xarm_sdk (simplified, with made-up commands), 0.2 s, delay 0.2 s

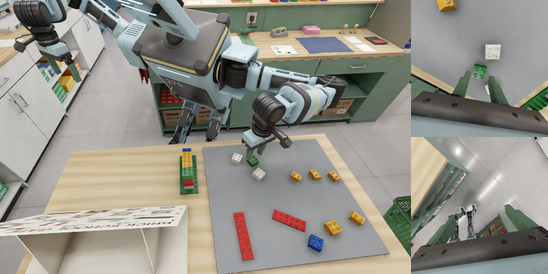R 434 -313 220, 0 0 -100, 0 -100 0, 110. L 318 436 58, 1 0 -100, 85 -52 1, 41. Base. Camera 789 495 625, -60 -33 -73, -49 87 0
right.set_servo_cartesian([434.3, -313.4, 220.1, -180.0, 0.0, 0.0])
right.set_gripper_position(850)
left.set_servo_cartesian([317.7, 436.4, 58.0, 179.4, 0.0, 58.6])
left.set_gripper_position(314)
base.move(0.0, 0.0, 0.0)

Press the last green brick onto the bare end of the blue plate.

right.set_servo_cartesian([434.2, -313.4, 220.1, -180.0, 0.0, 0.0])
left.set_servo_cartesian([316.7, 436.3, 49.5, 179.4, 0.0, 58.6])
base.move(0.0, -0.1, 0.0)
